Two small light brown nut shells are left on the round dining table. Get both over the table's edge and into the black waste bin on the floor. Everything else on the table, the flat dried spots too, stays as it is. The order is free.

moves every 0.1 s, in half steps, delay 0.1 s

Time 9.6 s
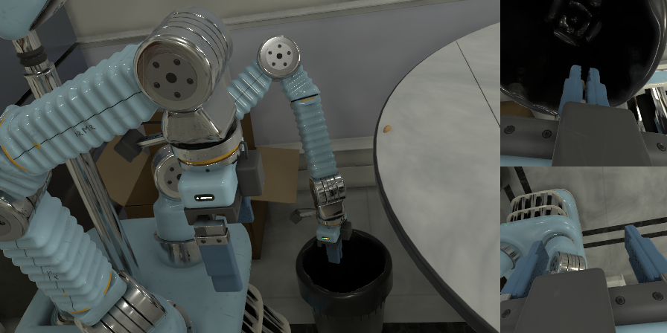C534 R474599354500600500488500401094e406578371 L509746487500600500458500409009e491618525

hold
L500496500500500500500
hold
hold
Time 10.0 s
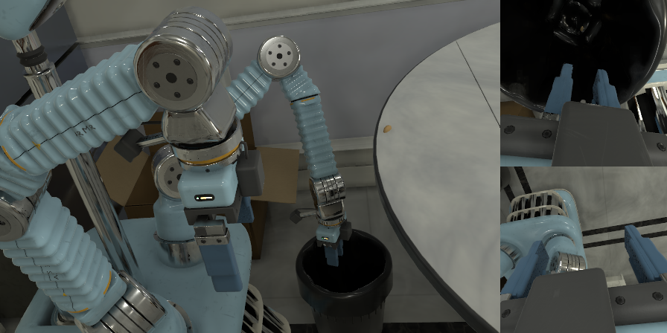C534 R474599354500600500488500401094e406578371 L509745487500600500458500409028e491618525

hold
hold
hold
hold
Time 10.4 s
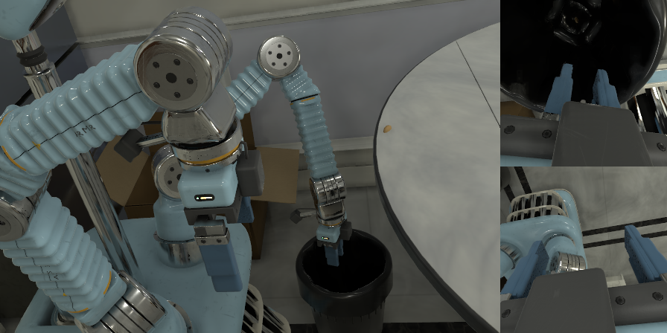C534 R474599354500600500488500401094e406578371 L509745487500600500458500409028e491618525

hold
hold
L498478488499494498500
L499454475500486494500
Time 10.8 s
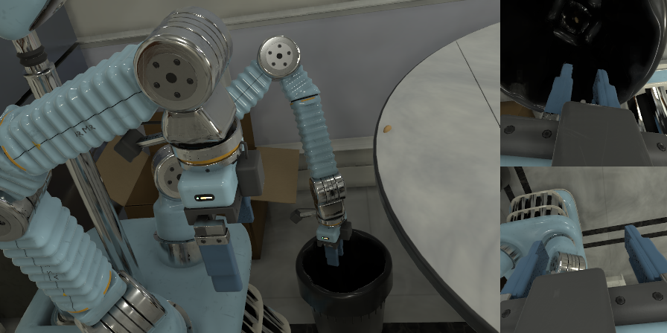C534 R474599354500600500488500401094e406578371 L509745487500600500458500409028e491618525

L500426460499476490500
L499406450498470486500
L500394446498466486500
L500392446500466485500
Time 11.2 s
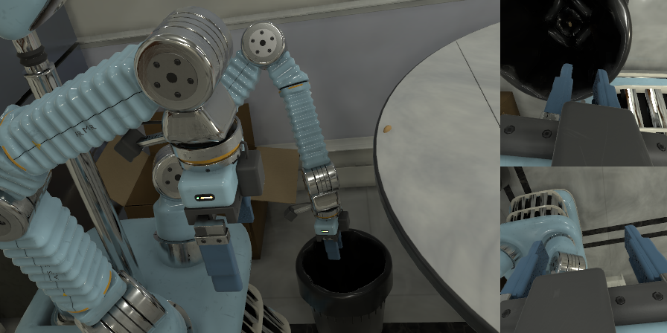C534 R474599354500600500488500401094e406578371 L509727477509600500478502403028e482604519

L501392449500468485500e441438478
L502390453500468485500
L504390459498468488500
L505390461498470488500
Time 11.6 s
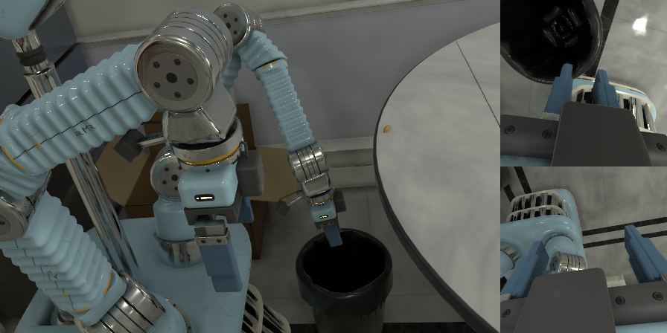C534 R474599354500600500488500401094e406578371 L510705467519598503501503400028e469591515

L507386462500470487500
L507384467502470487500
L508382472503472489500
L509384476503472489500
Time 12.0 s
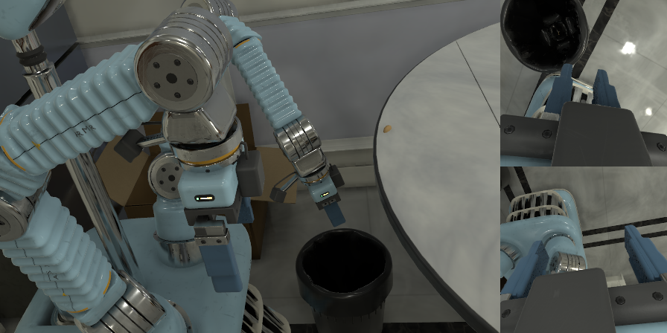C534 R474599354500600500488500401094e406578371 L511685461526596508519502402028e459585512

L513382479503472489500
L512382486503474489500
L514382490503476489500
L515382493505476490500
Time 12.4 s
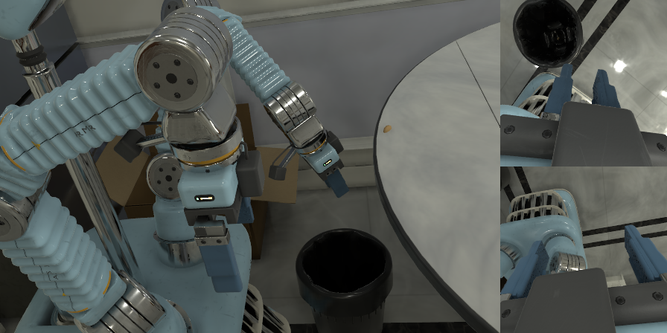C534 R474599354500600500488500401094e406578371 L513661457532594515538502407028e451582511

L517380495505476490500
L520382496505474490500
L530384497504472493500e537508478
L545394497503468495500
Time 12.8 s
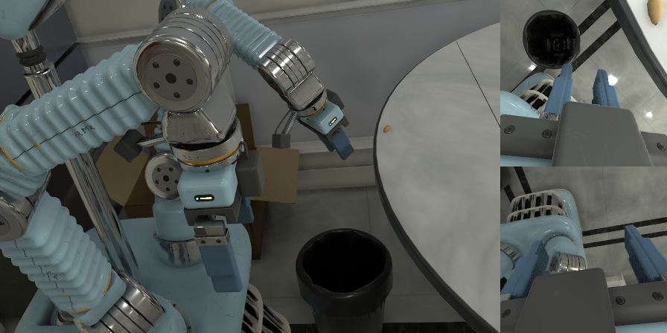C534 R474599354500600500488500401094e406578371 L516637456535591523553501415028e449581508

L566424498498464501500
L580454496495462504500
L583488498494468506500
L573508499492476507500
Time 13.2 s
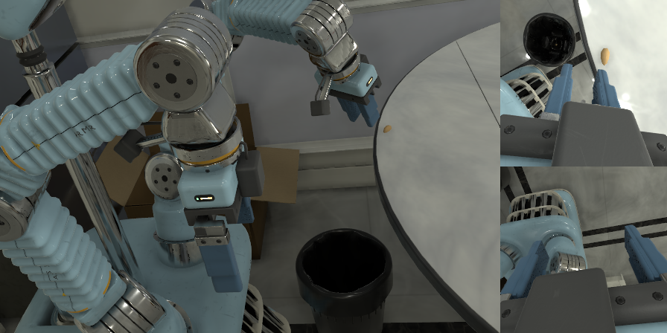C534 R474599354500600500488500401094e406578371 L532624455526592528574500433028e467587498

L551516503494484506500
L534514502497490503500
L517508501498496501500
hold
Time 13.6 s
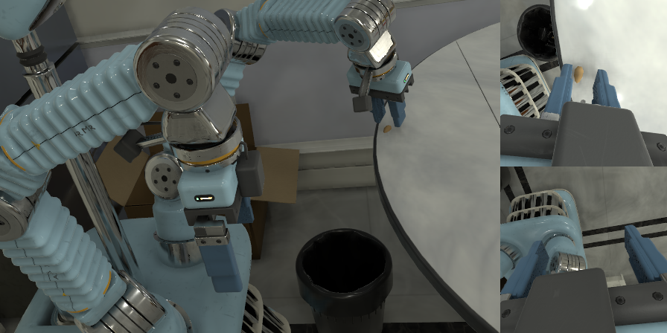C534 R474599354500600500488500401094e406578371 L539627455520594527579501439028e473590495

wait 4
L499496502
hold
hold
hold
L499502509500502500500
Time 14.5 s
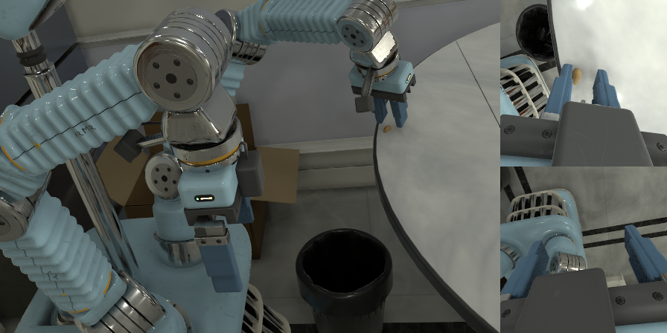C534 R474599354500600500488500401094e406578371 L540627455521594527579500439028e473590495

L498506515500504500500
L498510515
L497512511500502500500
L498510507
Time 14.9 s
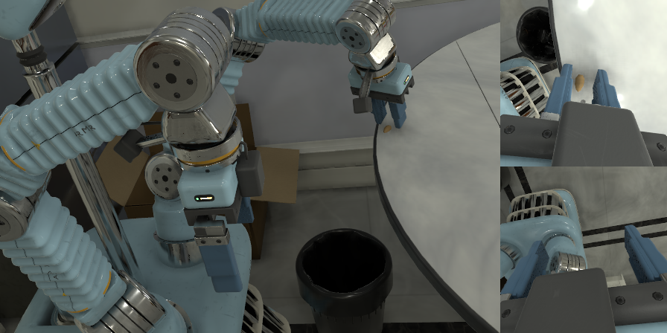C534 R474599354500600500488500401094e406578371 L540629457521594527578500437028e472590497

L499506504
L501504502
L498504501
hold
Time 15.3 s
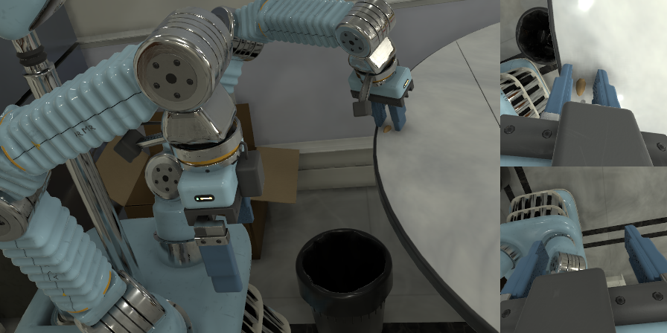C534 R474599354500600500488500401094e406578371 L540630458521594527578500437028e472590498

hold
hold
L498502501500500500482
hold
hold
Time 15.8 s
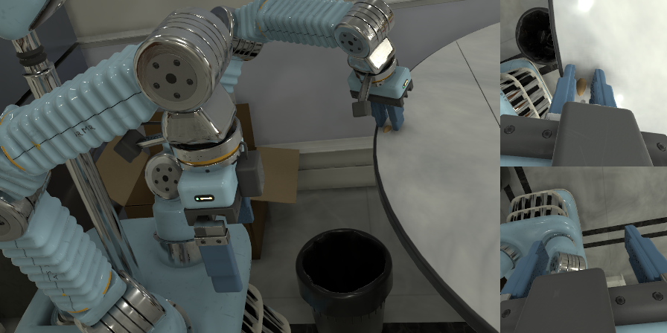C534 R474599354500600500488500401094e406578371 L540630458522594527578500437014e472590498

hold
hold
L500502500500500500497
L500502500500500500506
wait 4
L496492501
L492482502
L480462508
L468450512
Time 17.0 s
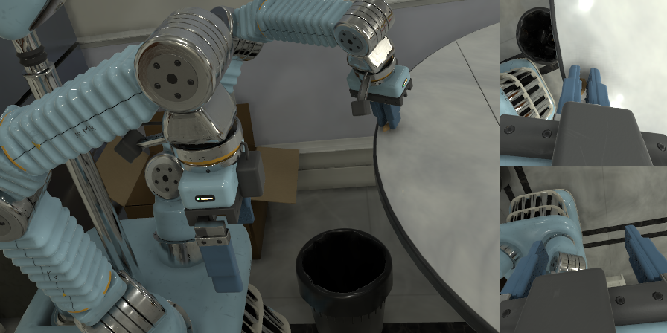C534 R474599354500600500488500401094e406578371 L539629458522594527578500437011e470589498

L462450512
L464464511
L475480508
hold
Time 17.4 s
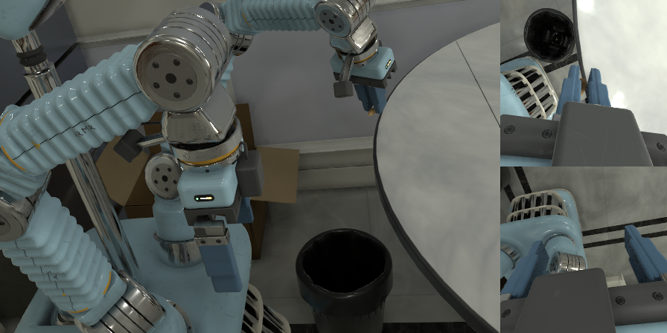C534 R474599354500600500488500401094e406578371 L533621460522594527578500437012e466586500

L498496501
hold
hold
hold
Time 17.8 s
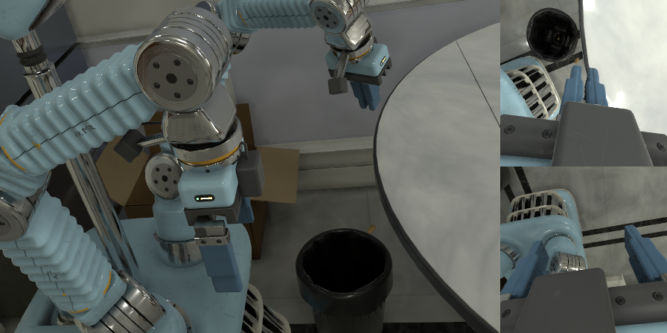C534 R474599354500600500488500401094e406578371 L531620460521594527578500437007e465586500

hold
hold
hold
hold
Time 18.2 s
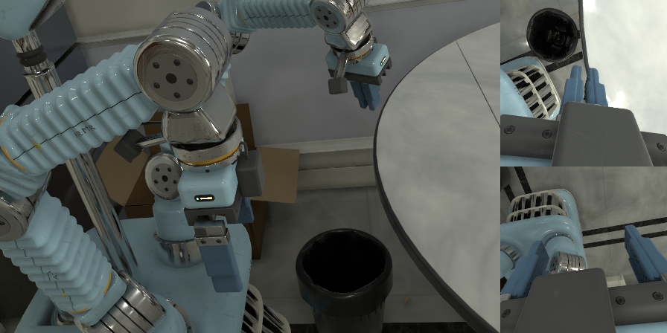C534 R474599354500600500488500401094e406578371 L531620460522594527578500437007e465586500

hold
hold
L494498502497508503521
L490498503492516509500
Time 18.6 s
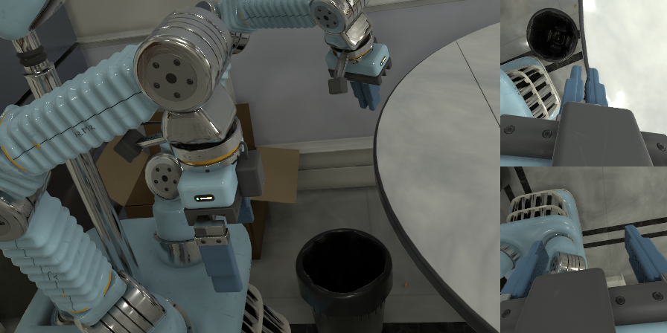C534 R474599354500600500488500401094e406578371 L531620460522594527578500437007e465586500

L484498503490524514500e498502521
L482498501488528516500
L478498503486528517500
L478498503486528517500
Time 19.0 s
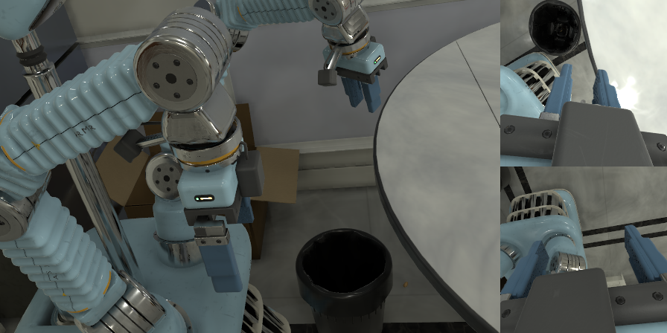C534 R474599354500600500488500401094e406578371 L529620460517597518567502426028e464586504

L478498503486530517500
L480498502486530517500
L482496503488526514500
L484496503491520511500
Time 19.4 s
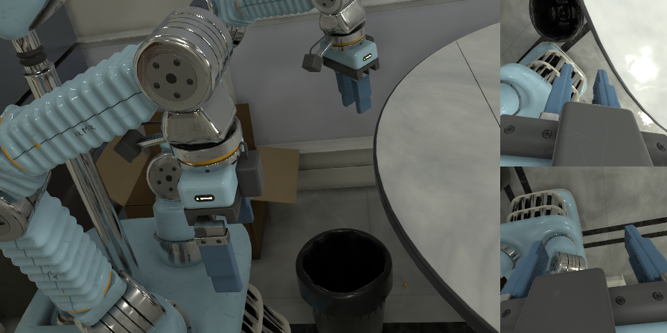C534 R474599354500600500488500401094e406578371 L524620461507600504548501412028e462586508

hold
L496498501499504502500
hold
hold
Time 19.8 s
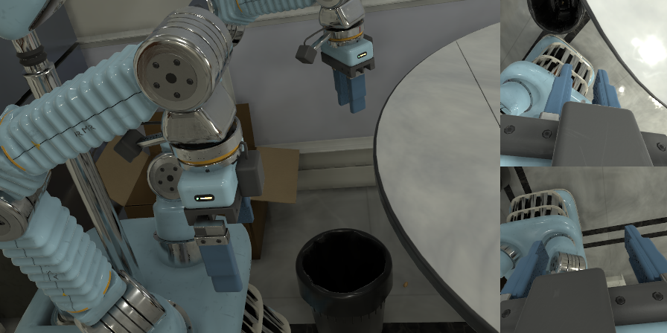C534 R474599354500600500488500401094e406578371 L523620461503600501542500409028e462586509

L498508521500494500500
L497520545502488499500
L497534572502484499500
L499544586501480498500
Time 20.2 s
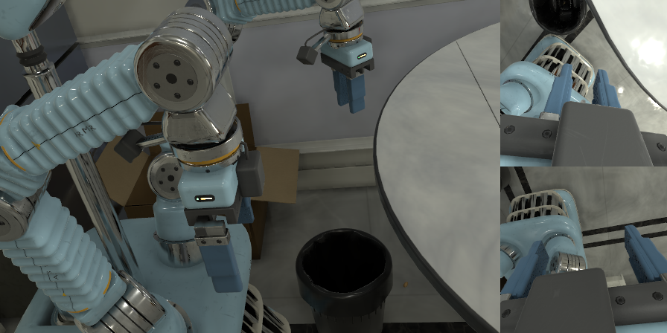C534 R474599354500600500488500401094e406578371 L523623465503600502545500411028e460585511

L504554595501478498500
L506558594501480498500
L509562591501480498500
L512564586501482498500
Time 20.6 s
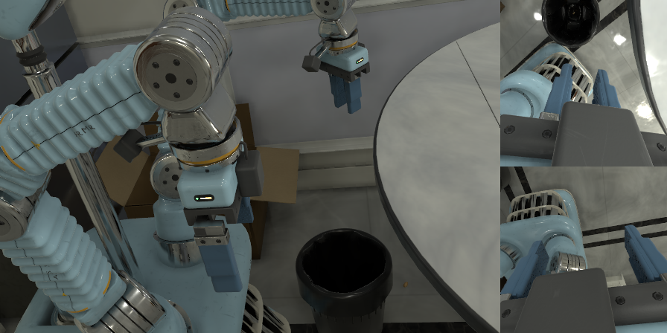C534 R474599354500600500488500401094e406578371 L524635486504600503559500419028e448583518

L517568583502482499500
L521572581502484499500
L525574574501486498500
L530578570501488498500
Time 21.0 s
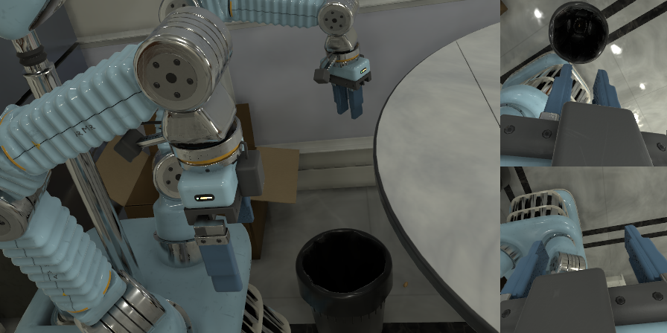C534 R474599354500600500488500401094e406578371 L528650503504600504568501427028e448584521

L534582563501490498500
L537584558502492499500e544530526
L541586552501494498500e551536528
L546588547
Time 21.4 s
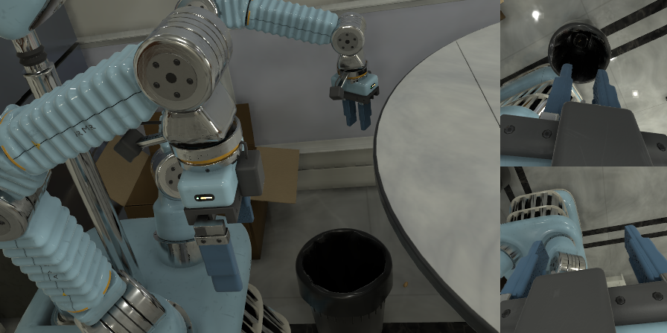C534 R474599354500600500488500401094e406578371 L535668516504600505573501432028e457590526

L548586540501498498500
L549590537
L552590532
L552590532
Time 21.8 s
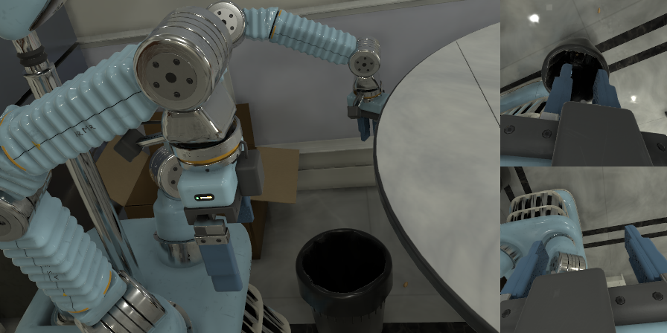C534 R474599354500600500488500401094e406578371 L544687524504600506574501433028e470600530

L549592529501498498500
L546594526
L541598519499498498500e557572514
L540600513e554576513
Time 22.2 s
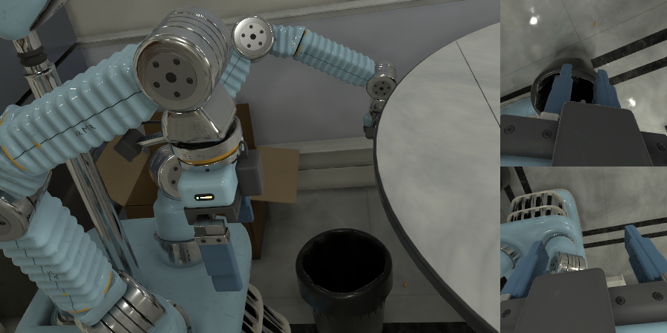C534 R474599354500600500488500401094e406578371 L553704530505600506575501434028e479609532

L536602508500498500500e552578507
L532602501500498500500
L526604496498496501500
L522606489498496501500
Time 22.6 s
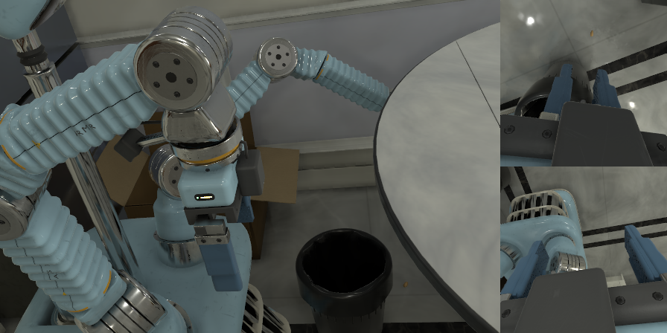C534 R474599354500600500488500401094e406578371 L560725532504600505576501435028e490625534

L520606483498496501500
L517606480498496501500
L514606479496496501500
L512602478496496501500
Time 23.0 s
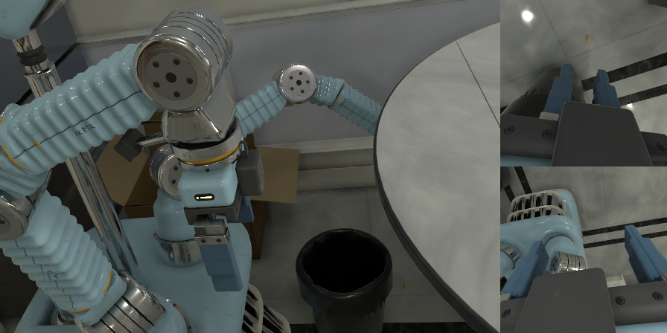C534 R474599354500600500488500401094e406578371 L564751529502600503578501437028e500647531

L511588480e520586483
L509568483498498499500
L505538490
hold
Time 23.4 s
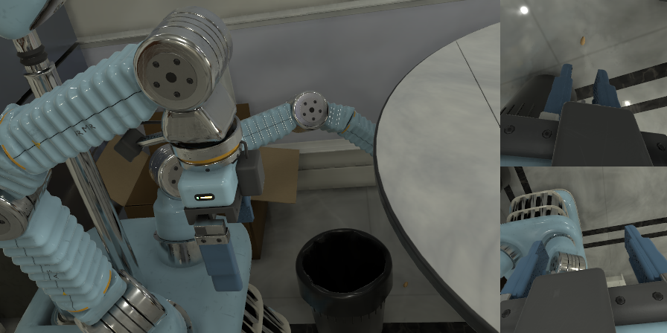C534 R474599354500600500488500401094e406578371 L566768526500600501579500439028e502661528

hold
L499496498
hold
hold
L499496498
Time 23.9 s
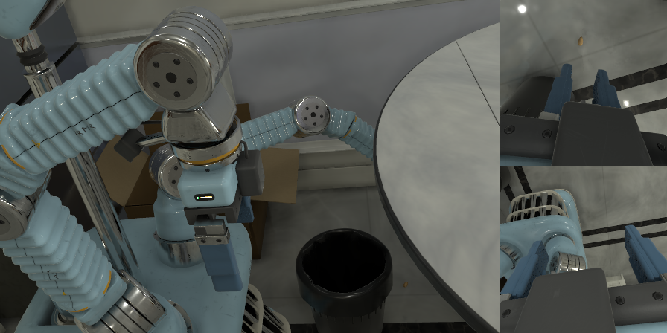C534 R474599354500600500488500401094e406578371 L566769526501600501579500439028e502661528

hold
hold
L500496500
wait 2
R498500499 L500498500
R498508499e502512499 L500506500e501514498
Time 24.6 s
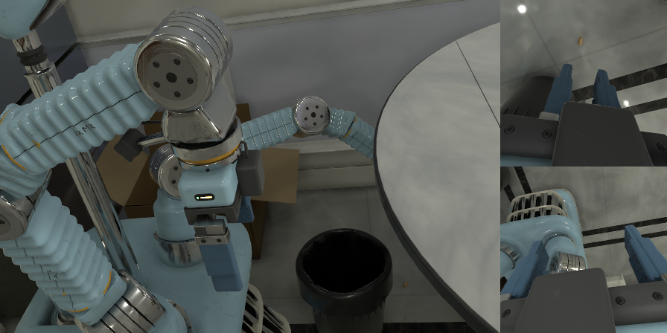C534 R474599354500600500488500401094e406578371 L567769525501600501579500439028e503661528

R498522501e501526498 L499520498e501526498
R498534501e503540497 L498534499e500540500
R498542499e502544499 L498542501e500548500
R498552499e497546503 L498552501e501556498
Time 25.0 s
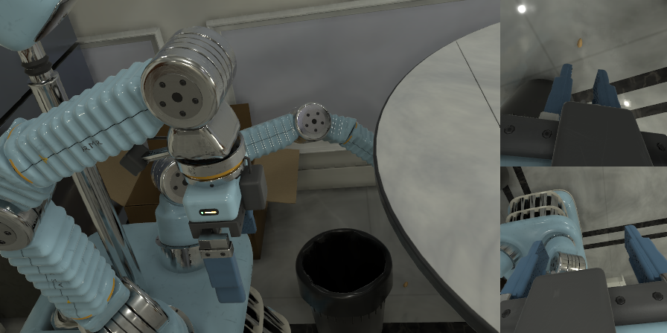C534 R474605354500600500488500401094e406582371 L566774525501600501579500439028e503665528

R498552501e496544501 L500550500e503556495
R498546501e500542500 L500544500e501550498
R498540499e502542499 L500538500e500546500
R498542499e502544499 L500540500e500546500
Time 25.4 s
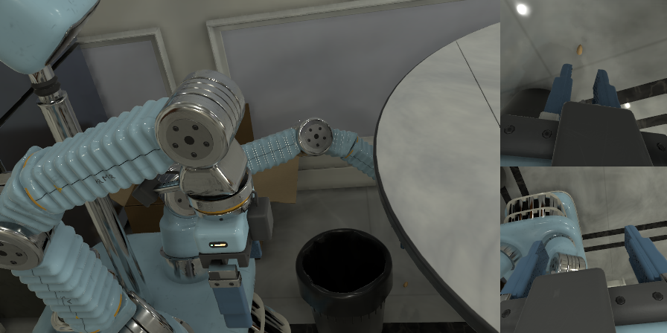C534 R474616354500600500488500401094e405593372 L566786525501600501579500439028e503678527

R498542499e501546498 L500540500e501548498
R499542498e501546498 L500540500e501548498
R499538498e503544497 L500536500e500544500
R498538501e503544497 L500538500e500544500
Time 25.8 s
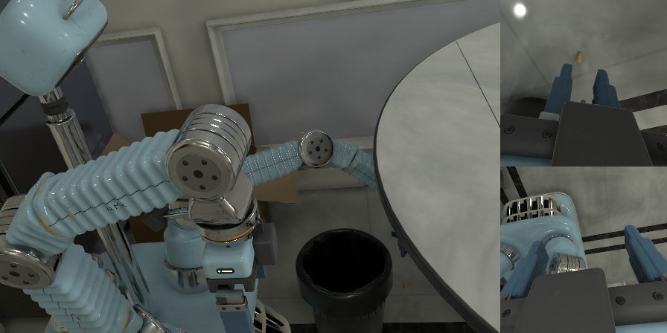C534 R474624354500600500488500401094e405600372 L567794525501600501579500439028e503685527

R498542501e501544498 L498540501e499546498
R498542501e502544499 L498540501e501546498
R498542499e502544499 L500540500e499546498
R498540499e502544499 L500538500e500546500
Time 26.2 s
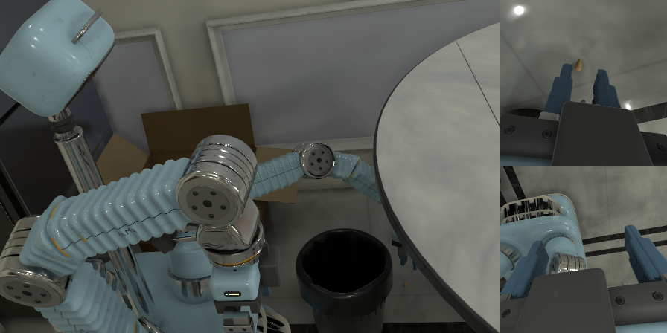C534 R474634354500600500488500401094e405611372 L566804525501600501579500439028e503696527

R500542500e501544498 L499540498e500548500
R500536500e503544497 L500534500e500542500
R498526499e508542493 L500526500e500534500
R498512499e506528494 L500512500e500518500
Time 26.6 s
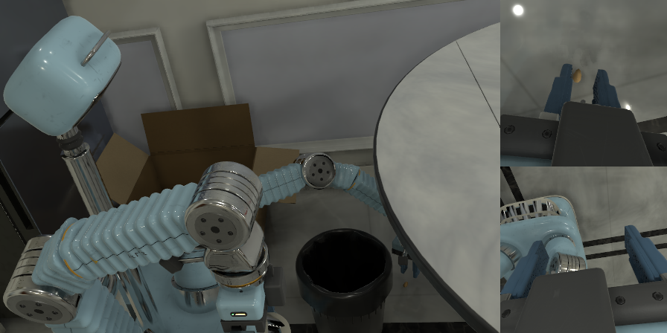C534 R474642354500600500488500401094e406620372 L566812525501600501579500439028e503704528

Le501510502
L500496500
hold
hold
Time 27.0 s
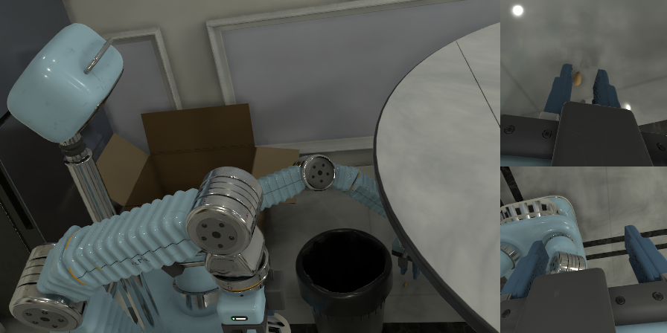C534 R474642354500600500488500401094e406621371 L566812525501600501579500439028e502704528

hold
L495504497502500499500
L492512494504500499500
L489516493503498497500
L490516495503498497500
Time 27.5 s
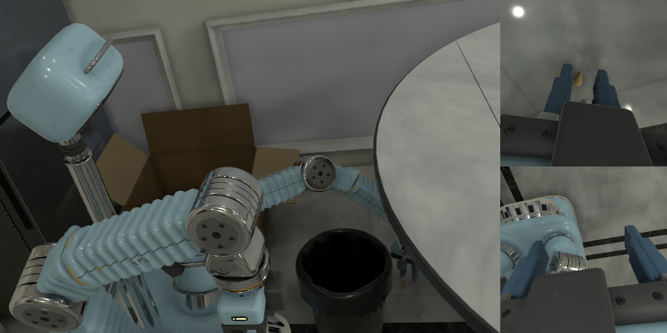C534 R474643354500600500488500401094e406621371 L565815524502600503579500439028e503704527

L493516496
L494516495502500499500
L498512499502500499500
L500506500
